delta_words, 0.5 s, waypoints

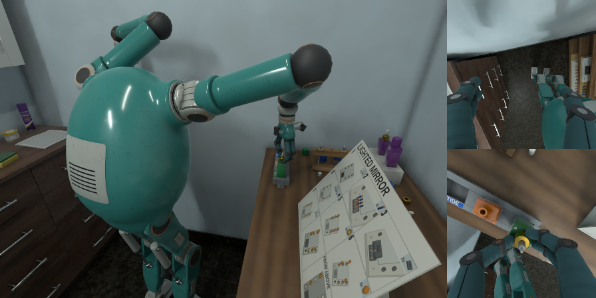R 223 454 829, 0 100 0, 31 0 -95, 23, tips 0 -20 144, 12 14 144, -12 24 147. L -464 239 1186, 0 100 0, 88 0 -48, 126, tips 0 75 145, 12 -74 147, -12 -74 147. Base. Camera 559, -1 45 90, 100 3 0

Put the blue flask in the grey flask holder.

R right 2 up 48 near 1 open 4t500496500i500507501m500503500 L right 0 B500500500
